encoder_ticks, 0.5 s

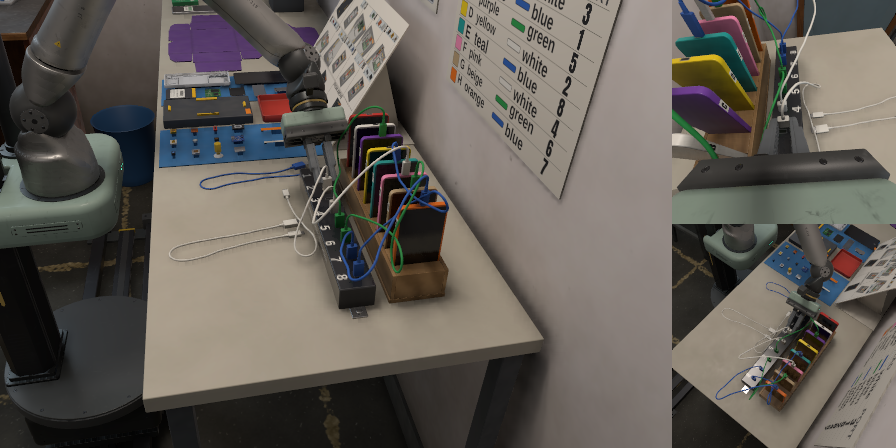R joints 9 26 -6 106 -65 51 -60, 534 -286 80, 7 -77 -64, -100 -5 -4, 15. Torso joints 361. Base. Camera 335 -1148 621, 20 78 -59, 97 -22 4
2149,2345,1983,3258,1305,2623,1368,15,361,0,0,2048

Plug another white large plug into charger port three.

2148,2349,1984,3252,1306,2623,1367,0,361,0,0,2048
